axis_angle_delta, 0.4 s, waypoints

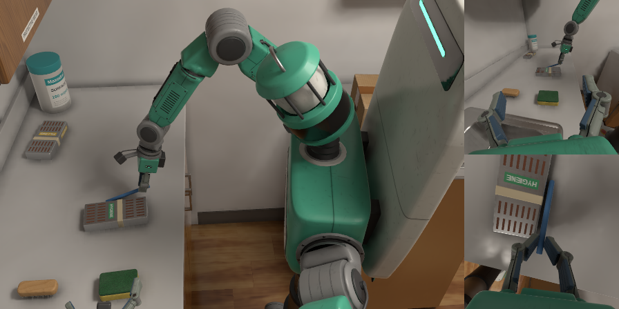R 524 -163 61, 25 7 -97, 29 -96 0, 12. L 467 297 219, 39 -91 -16, -90 -41 14, 116. Base. Camera 152 808 1061, 8 -75 -66, -99 -11 0

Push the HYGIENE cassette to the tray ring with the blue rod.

right position: 1.2 -5.4 -1.8; rotation: 0.34 -0.94 0.06 10.8; gripper: 0.0
left position: 0.0 0.0 0.0; rotation: 0.96 -0.27 0.11 0.1
base: 0.0 0.0 0.0
